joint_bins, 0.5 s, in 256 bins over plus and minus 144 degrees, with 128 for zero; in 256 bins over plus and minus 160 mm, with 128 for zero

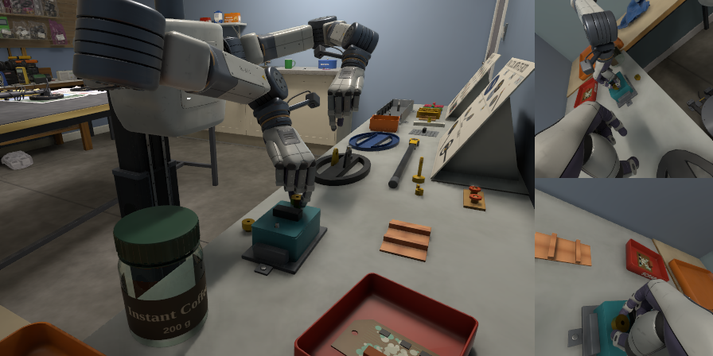R joints 97 38 -108 127 56 -97 127, 470 -157 81, 1 1 -100, 81 -59 0, 10, tips 16 29 124, 16 65 125, 7 45 63, -10 43 56, -22 41 51. L joints 110 52 -108 111 -55 54 138, 458 118 173, 0 0 -100, 0 100 0, 21, tips 15 -22 124, 15 -72 125, 7 -43 74, -10 -41 66, -21 -39 60. Torso joints 733. Camera 708 -724 354, -44 82 -35, 88 47 -1

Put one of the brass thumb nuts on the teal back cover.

135 117 120 114 154 126 159 0 128 128 128 128 128 128 128 128 128 128 128 128 128 128 128 128 128 128 128 128 128 128 56 128 128 128 128 128 128 128 128 128 128 128 128 128 128 128 128
